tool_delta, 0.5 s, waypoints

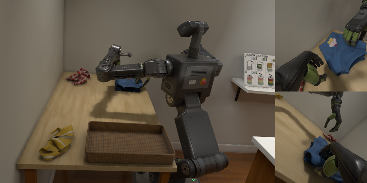R 112 665 1804, -33 94 -6, -93 -34 -16, 40, tips 15 20 124, 21 74 126, 4 74 125, -13 72 122, -29 75 110. L -84 579 1747, 0 100 0, -1 0 -100, 31, tips 15 -24 124, 21 -70 125, 4 -70 125, -13 -70 122, -28 -72 109. Base. Camera 722, 5 38 93, 99 -13 0

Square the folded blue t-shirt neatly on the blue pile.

R500489497500500500513t500494500i499506500m500507500r500509500l501508499 L500500500500500500499t500500500i500500500m500500500r500500500l500500500 B500500500
